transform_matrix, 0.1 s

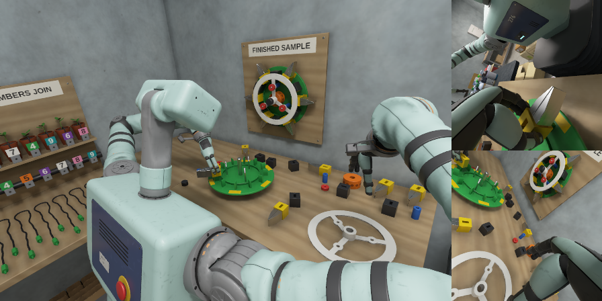R 469 -303 1038, 0 0 -100, 82 57 0, 81, tips 13 -10 103, 18 89 104, 3 90 105. L 423 166 949, 22 -12 -97, 49 87 1, 28, tips 12 -19 104, 19 -59 105, 5 -60 105. Base. Camera -80 -425 1363, 63 66 -41, 68 -73 -11
right matrix: -0.575 0.818 0.003 0.469 0.818 0.575 0.002 -0.303 0.000 0.003 -1.000 1.038; gripper: 0.081; thumb: 0.013 -0.010 0.103; index: 0.018 0.089 0.104; middle: 0.003 0.090 0.105
left matrix: -0.842 0.493 0.218 0.423 0.479 0.870 -0.117 0.166 -0.247 0.006 -0.969 0.949; gripper: 0.028; thumb: 0.012 -0.019 0.104; index: 0.019 -0.059 0.105; middle: 0.005 -0.060 0.105
base: 0.000 0.000 0.000

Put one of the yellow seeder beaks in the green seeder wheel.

right matrix: -0.575 0.818 0.003 0.469 0.818 0.575 0.003 -0.303 0.001 0.004 -1.000 1.038
left matrix: -0.843 0.494 0.215 0.423 0.480 0.870 -0.116 0.166 -0.244 0.006 -0.970 0.944; gripper: 0.013; thumb: 0.014 -0.050 0.092; index: 0.018 -0.043 0.100; middle: 0.004 -0.045 0.099
